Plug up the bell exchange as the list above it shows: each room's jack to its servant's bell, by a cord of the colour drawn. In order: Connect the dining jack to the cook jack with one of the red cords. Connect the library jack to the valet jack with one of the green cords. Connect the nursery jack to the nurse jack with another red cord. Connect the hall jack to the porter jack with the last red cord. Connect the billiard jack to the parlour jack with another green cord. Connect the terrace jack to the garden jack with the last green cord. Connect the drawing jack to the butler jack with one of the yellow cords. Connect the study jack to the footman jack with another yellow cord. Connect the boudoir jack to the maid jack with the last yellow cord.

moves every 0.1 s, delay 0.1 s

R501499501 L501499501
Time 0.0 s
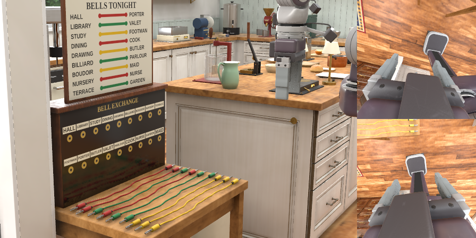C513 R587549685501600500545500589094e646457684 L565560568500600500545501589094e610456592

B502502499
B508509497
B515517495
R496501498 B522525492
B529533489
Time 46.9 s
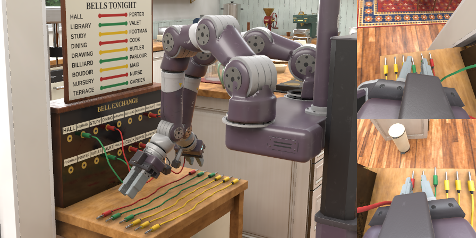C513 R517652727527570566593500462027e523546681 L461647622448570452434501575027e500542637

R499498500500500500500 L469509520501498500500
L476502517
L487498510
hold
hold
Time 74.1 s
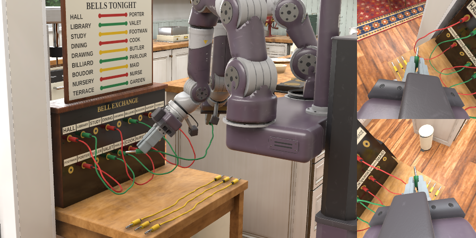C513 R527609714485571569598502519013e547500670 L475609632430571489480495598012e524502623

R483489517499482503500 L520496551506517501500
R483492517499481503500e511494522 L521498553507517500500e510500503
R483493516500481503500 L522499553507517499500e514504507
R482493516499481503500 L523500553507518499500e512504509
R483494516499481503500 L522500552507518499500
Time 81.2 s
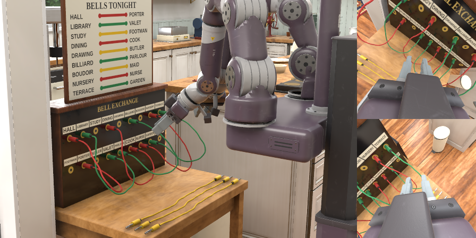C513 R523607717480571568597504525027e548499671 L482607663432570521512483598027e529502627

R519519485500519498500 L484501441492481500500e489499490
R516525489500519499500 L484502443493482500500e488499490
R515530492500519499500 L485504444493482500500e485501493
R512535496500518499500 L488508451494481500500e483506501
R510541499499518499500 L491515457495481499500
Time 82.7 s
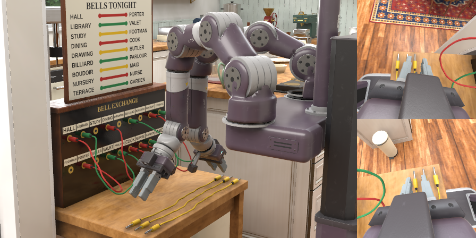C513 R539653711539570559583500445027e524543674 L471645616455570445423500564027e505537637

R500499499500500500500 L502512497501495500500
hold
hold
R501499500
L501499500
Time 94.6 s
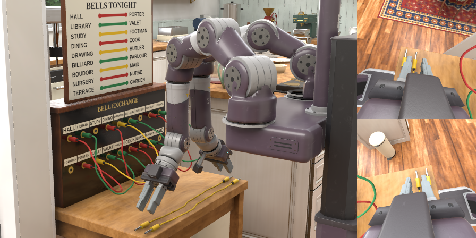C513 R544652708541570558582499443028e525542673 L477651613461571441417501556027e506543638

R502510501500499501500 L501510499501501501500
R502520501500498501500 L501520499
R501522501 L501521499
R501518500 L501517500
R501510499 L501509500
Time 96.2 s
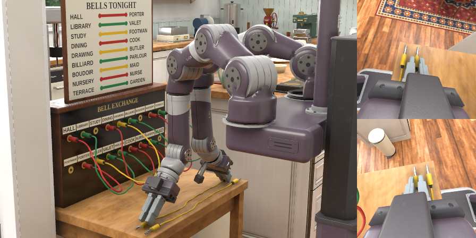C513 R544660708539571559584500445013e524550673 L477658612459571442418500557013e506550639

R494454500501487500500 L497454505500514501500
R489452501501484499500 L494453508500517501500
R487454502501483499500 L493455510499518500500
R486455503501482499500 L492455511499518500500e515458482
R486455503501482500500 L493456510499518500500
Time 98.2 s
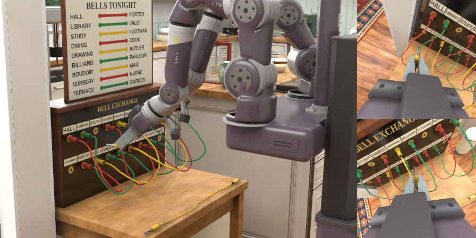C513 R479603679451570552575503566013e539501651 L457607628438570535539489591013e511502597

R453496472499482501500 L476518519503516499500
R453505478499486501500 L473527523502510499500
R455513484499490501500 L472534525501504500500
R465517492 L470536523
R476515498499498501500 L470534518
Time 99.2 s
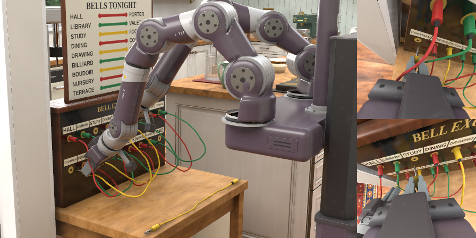C513 R449610666439570537556505583013e528515649 L431632643447570548556486581013e487529604

hold
hold
hold
hold
hold
R501499501 L500499501
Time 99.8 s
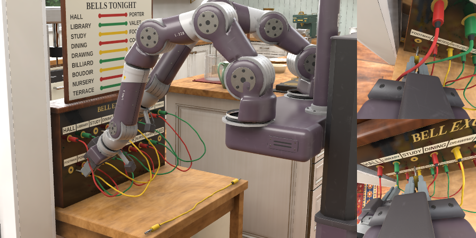C513 R449610666439570537556505583013e528515649 L431632643447570548556486582013e487529604

R496499506 L495499503
R490499510501499500500 L489500506500501499500
R488499510 L487500508
R488499509 L488500509
R488499509 L488499509
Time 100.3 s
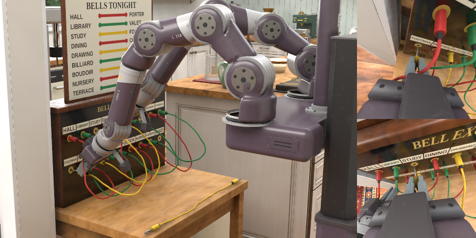C513 R445610669439570537555505583013e526517651 L427633645448570549557485581013e485531604

R487498510500500502500 L488498510
R487498509 L485497511500500501500
R485498510 L481496514
R484499511 L478496516
R483498512 L483500513
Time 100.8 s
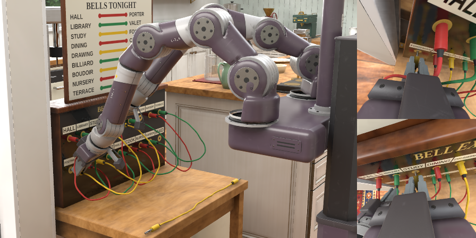C513 R440610672440571536555505583013e524521654 L422633648449572548556486581013e483533606

R486498511 L487499510
hold
hold
R494498505
hold
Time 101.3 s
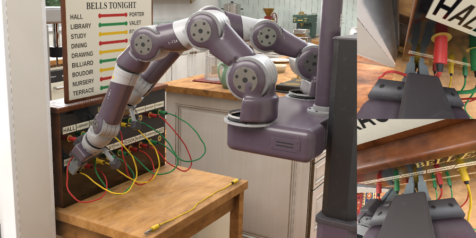C513 R437610674439571536555505583013e523523655 L420633650449571548557485581012e482534607

hold
R498498503 L496499504
R502498500501501501515 L501499501500500501514
L502499501
L502499501
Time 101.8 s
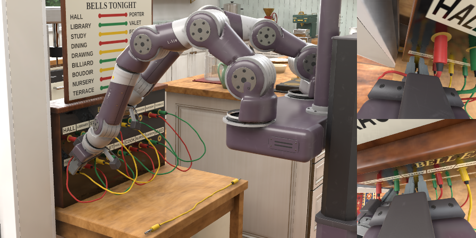C513 R437610674439570537556505583027e523521654 L420633650448571549557486581027e483533607

R503499501
R504497500 L503497500
R511490495 L508489494
R521482492500501500500 L515479487
R535477494500504500500 L523469480
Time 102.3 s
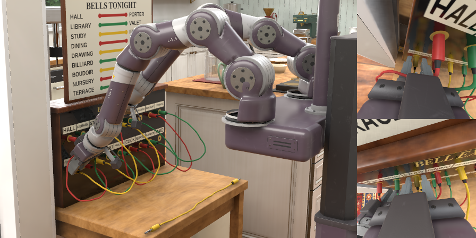C513 R439608674439570537556505583028e525519654 L421631649448570549557486581027e484531606

R546479500500507500500 L528463476
R551488511500511499500 L530462475
R552499521500515499500 L529463476500499500500
R551505525501516499500 L530466477499496500500
R551506526501516498500 L532471478498492500500
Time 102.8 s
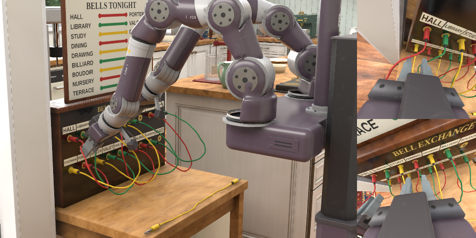C513 R462601676445570546568505573028e535504652 L435613636447570548556486582026e494511597

R552505526500517498500 L530482483498487501500
R553505526500517499500 L526493489498483501500
R552506526501516499500 L523500492497482501500
R552506527501517499500 L522502493496482501500
R552506526501517499500 L521503493496482501500
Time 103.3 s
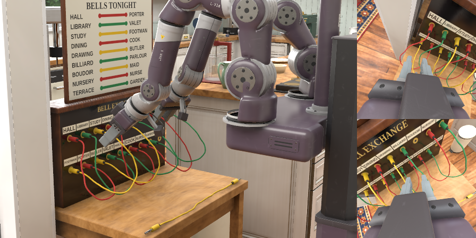C513 R492604691464570561588503548028e541500656 L451605628435570529531490595026e512501599

R552505525500517498500 L521503494497482501500
R553505525500517498500 L522503493497481500500
R553506525501517499500 L522502493496481500500
R549510522501517499500 L521503493496482501500
R545515518500518499500 L520505493497482500500
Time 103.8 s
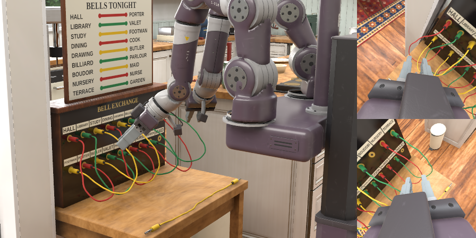C513 R516607703483570569598502522028e543499661 L460607625430571504500494600026e516500608

R540521511500519499500 L519508492497482500500
R532526505500519499500 L518511492497482500500
R526531500500519499500 L517516491498482500500
R521533496500519500500 L516521490499482500500
R518534494500518500500 L515526488499482500500
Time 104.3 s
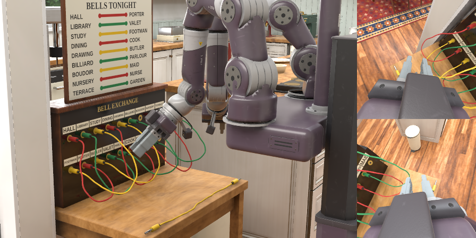C513 R535620709509571570599500488028e537510666 L471613621433571477467499594026e519505621

R518535493500518500500 L514531487499482500500
R518535493500518500500 L513533487500482500500
R517535493499518500500 L512534487500482500500
R516535494499518501500 L512534488500482500500
R516534494499517501500 L513535487501482499500
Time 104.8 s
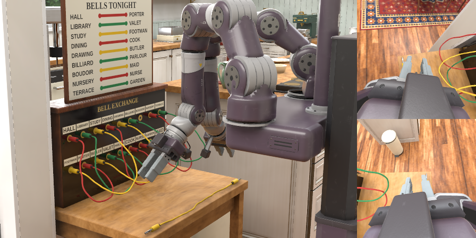C513 R546641705535570562587500451028e526533669 L478632614446570453434500575026e514526634

R514527494499514500500 L513535487501483499500
R510519495500510500500 L512533488501484500500
R505510497500505501500 L510527491501486500500
L508520493500489500500
L504510496500495500500
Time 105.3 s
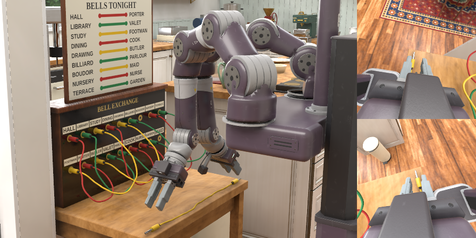C513 R551653703546570554576501435028e525542671 L483650609464571439414500551026e509542637

L502502498
hold
L501499500
R501501500 L501501500
R503510501500501500500 L501510499
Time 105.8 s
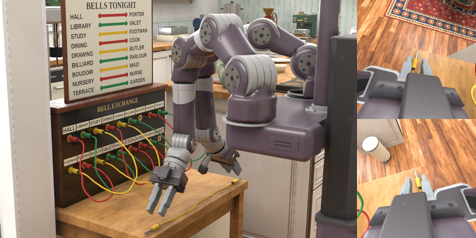C513 R551652703546571554576501435028e525543671 L484651608465571438413500549026e509543637

R504519501 L501519499501500499500
R503520500499501500500 L501520499
R502517500 L500516499
R501510500500500500500 L501509499
hold
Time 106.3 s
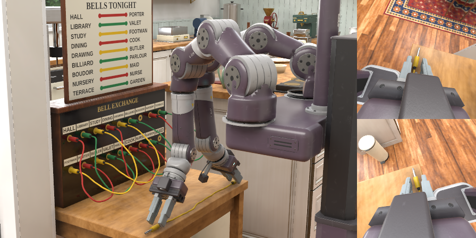C513 R552662704547571553575500434028e524552672 L484660608466571439413500549026e508551638

hold
R500500499500500501473 L500499500500500500473
hold
hold
hold
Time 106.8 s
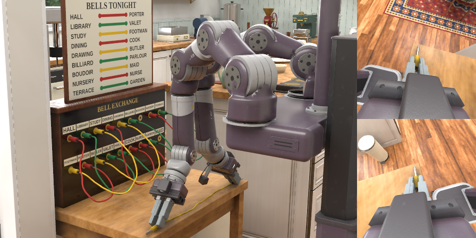C513 R552662704547570553575500434013e524552672 L484661608466571439413500549013e508552638

hold
hold
R502486499500498500500 L502486499500501500500
R503472498500496500500 L503472499500503500500
R497462500500491500500 L499464502500508501500
R489458503500486500500 L494460506500513501500
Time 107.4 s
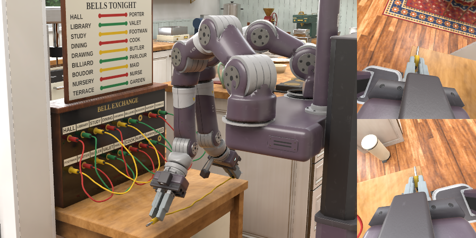C513 R551652704542571556580500440013e525541670 L484651608462572442416499555013e510541637

R484459505501483499500 L490460510499516500500
R483460506501482499500 L487461512499517500500
R482461506501482499500 L487462512499518500500
R481460506501481500500 L487462513499518500500e512466482
R482461506501481500500 L488463512500517501500
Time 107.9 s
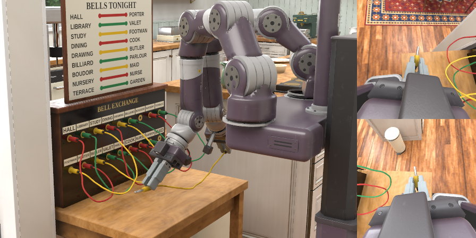C513 R542632706524571566594500466013e530524667 L479632614447572455435500576013e514525633

R483461506501482500500 L488462513500517501500
R483465507501482500500 L490465515500518500500
R483468507501482500500 L491467519500518500500
R485474507500482501500 L494471526500518501500
R487481508500482502500 L497477533500517501500
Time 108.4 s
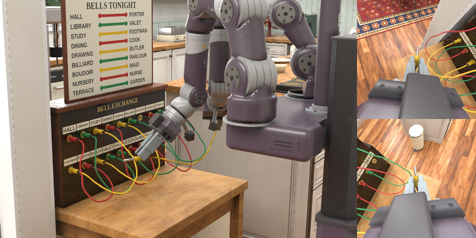C513 R533614710499571570600500501013e540505667 L473613623434571476465499594013e520507622

R489487508500481502500 L501483541501517500500
R490491508500481502500e511492513 L504488547501517500500e506495500
R491494508500482503500 L507491551501517500500
R492497508500482503500 L508494553502517500500
R492499508499482503500 L509494554502518500500
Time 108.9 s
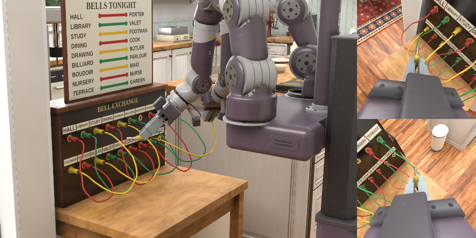C513 R526609715470571564592505539013e550499675 L475605651429571501499498600013e527502624

R493499508499482503500 L509493554502518500500
R493499508499481503500 L509494553502518500500
R492500508498481502500 L509494553501517499500
R491501509498482502500 L509493554501517499500
R489503510498482502500 L509494553502517499500
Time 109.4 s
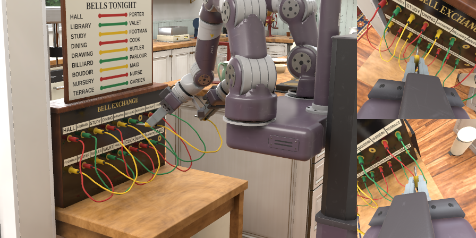C513 R521609720447571547573510567013e558499687 L479601680434571524531497595013e529503630

R482511512498482502500 L509495553502518499500
R475520515498484502500 L507497552502517499500
R469528517499490501500 L501505550502513499500
R468533517500496501500 L496514545501509499500
R469535520 L494517534
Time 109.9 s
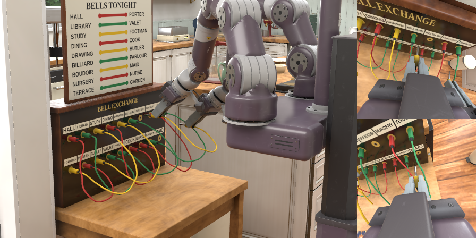C513 R507622729436570531556514582013e553513701 L481603709443571541555495584013e527511640

R473533522 L494515521
R482527521 L497508509
R490519518 L499502501
R496509510 L500499498501500500500
L500499498
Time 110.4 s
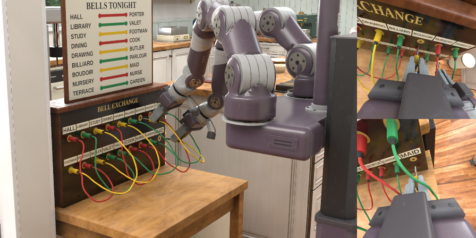C513 R498635739436570531555514582013e548528707 L480607715444571543556494583013e526517644

hold
hold
hold
hold
R499499498 L500499497
hold
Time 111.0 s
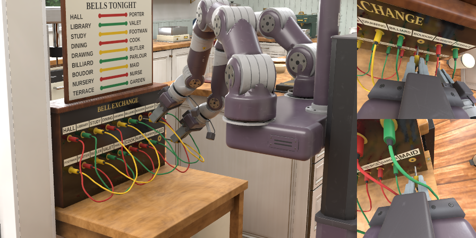C513 R498635739436570532556514582013e548528707 L479607715444571543556494583013e526517644

hold
hold
hold
R494498501498499497500 L497499505
R488498504496499494500 L493499510500500501500
R486498507 L490500510
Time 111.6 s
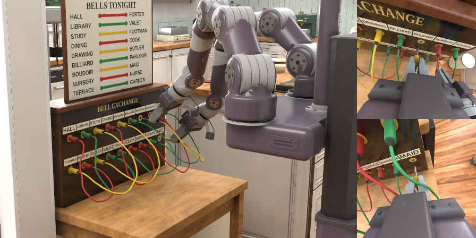C513 R496635740438572530556514582013e547527706 L478607716444571543556494583013e525519645

R487498507 L488500508
R487498507 L487498508
R485498509 L486499508
R483500511 L484499509
R484499510 L485500509
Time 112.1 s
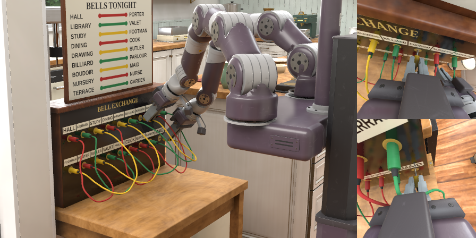C513 R489635744439574528556514582013e545530707 L473608721444571542556495583013e521522647

R485499509 L483499510501500501500
R484498510 L483500511
R485498509 L487501508
R489498507501500500500 L490500506
hold
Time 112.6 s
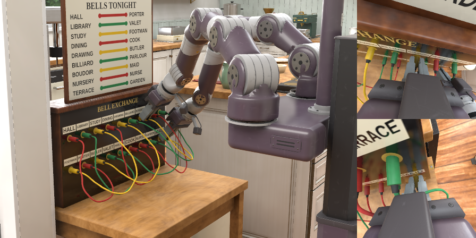C513 R487635745439575528556514582013e544531708 L470607723444572542556495583013e520524648

hold
hold
hold
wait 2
R496498502 L495500502
R500498499500500500514 L500500499502500502514
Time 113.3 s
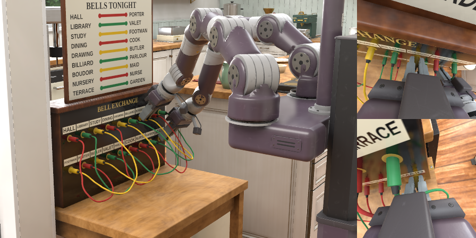C513 R487635746439574528555514582013e544531708 L470607723444572542556495583013e520524648

R501498498 L501500498501500501500
hold
R501499498
R502497497 L503496497
R508490495 L508490492
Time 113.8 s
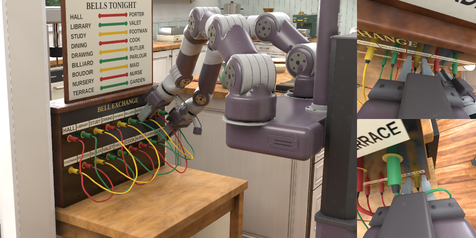C513 R487635745439574528555514582027e545530707 L470607722444571543556495583027e520522647

R515480491 L513482485
R524470487 L516475473500499501500
R530464485 L514474462
R531462484 L506481454500498501500
R530462483 L497489450500497501500
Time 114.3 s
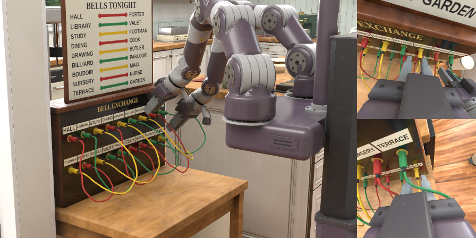C513 R496623741439574528555514582027e551516705 L476598712443570543556495583027e525510640

R528463481501501500500 L491494449499497501500
R525464478502502500500 L490496449499497501500
R518465470504504500500 L490496448499496501500
R511468463506505500500 L490495447499496501500
R506472458508506500500 L490495447499497501500
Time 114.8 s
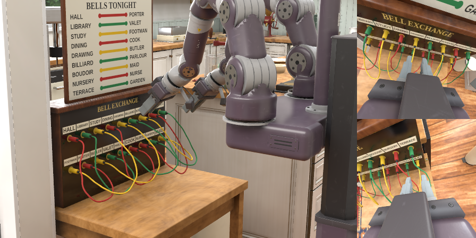C513 R510602728440573534559510580027e564494688 L472595683439569539551497586027e524499621

R502476458509507500500 L490496448499497501500e501492469
R500482466507506500500e501487465 L490496449499496502500
R501487475505505499500e498491477 L490496448
R501492487e498494489 L490496449499497501500
Re499498497 L491497451499496501500
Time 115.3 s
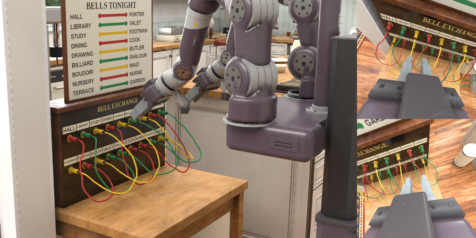C513 R511592711445568549567501574027e565488672 L467592658436568536548498588027e525495608

L493496460
L495497471500498501500
L498498484
L500499494
hold
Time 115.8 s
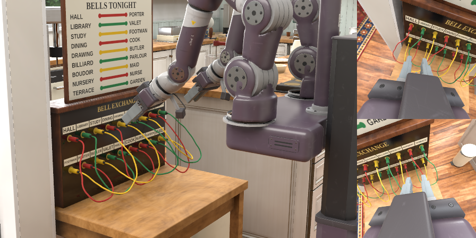C513 R511591710445568550567500574027e565487672 L464591639434567534545499589027e526493596

hold
hold
hold
R502499499 Le487492515
Le487492515
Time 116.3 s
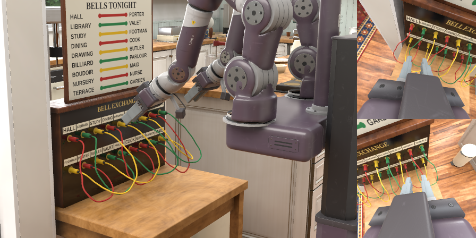C513 R511591710445568550567500574027e565487672 L464591639434567533544499590027e526493597

L501499500
hold
hold
hold
hold
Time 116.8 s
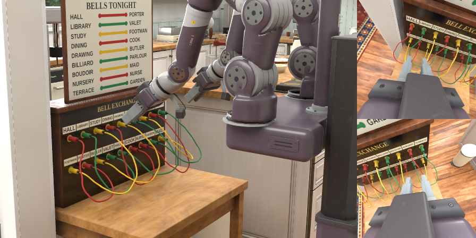C513 R511591710445568550567500574027e565487672 L464591639434567533544499590027e526493597

hold
hold
hold
hold
hold
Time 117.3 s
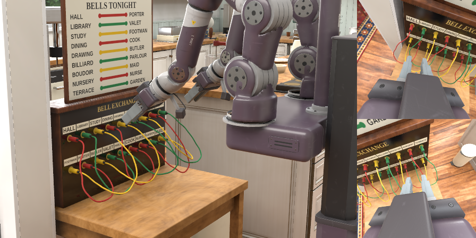C513 R511591710445568550567500574027e565487672 L464591639434567533544499590027e526493597

done
